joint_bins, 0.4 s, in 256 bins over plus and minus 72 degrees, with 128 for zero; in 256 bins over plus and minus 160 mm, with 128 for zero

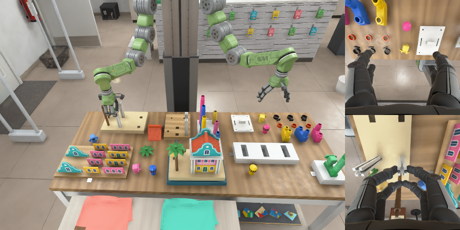R joints 21 15 29 62 129 135 108, 540 -373 142, 0 -1 -100, 100 1 0, 14, tips 19 -15 146, 18 15 146, -18 6 144, -18 -6 144. L joints 42 30 11 76 111 158 159, 464 538 202, 0 0 -100, 0 -100 0, 126, tips 18 74 147, 18 -74 147, -18 -74 147, -18 74 147. Torso joints 834. Base. Camera 1461 71 986, -73 -8 -68, -6 100 -4

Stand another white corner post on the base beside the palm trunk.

128 128 128 128 128 129 128 51 128 121 128 128 135 128 128 138 129 128 118 129 128 128 128 128 128 128 128 255 128 128 128 128 128 128 128 128 128 128 128 128 128 128 128 128
